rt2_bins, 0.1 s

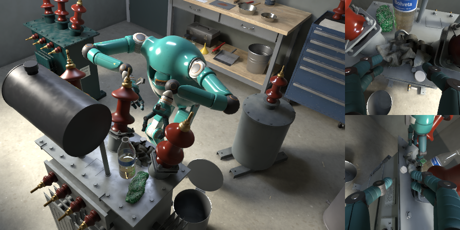R 477 147 1046, 41 82 -38, 69 -1 72, 34, tips 0 -28 145, 12 23 146, -12 23 146. L 567 321 1039, 72 12 -68, 16 -99 0, 74, tips 0 46 146, 12 -45 147, -12 -45 147. Camera 1306 974 1996, -61 -45 -65, -63 77 6

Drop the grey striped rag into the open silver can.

0 129 129 128 128 128 128 186 128 121 130 128 134 129 128 134 129 129 128 127 128 128 128 100 128 128 128 128 128 128 128 128 128
